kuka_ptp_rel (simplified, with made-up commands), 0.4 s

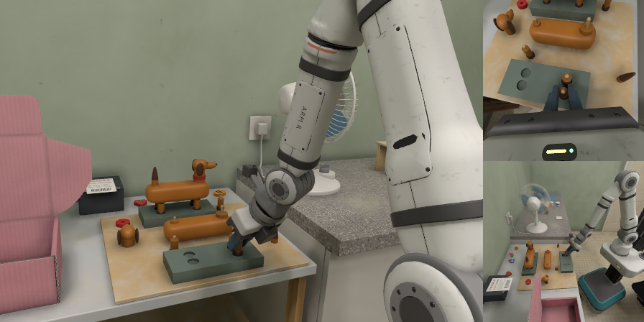R joints 22 22 140 150 20 15, 506 -137 60, 60 -6 -80, -9 -100 0, 17. Torso joints 449. Camera -6 389 445, 67 -69 -26, -70 -71 5

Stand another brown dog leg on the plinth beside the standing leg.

PTP_REL {A1 -0.04, A2 0.56, A3 0.28, A4 2.01, A5 1.11, A6 -2.08}
GRIP(28.3)
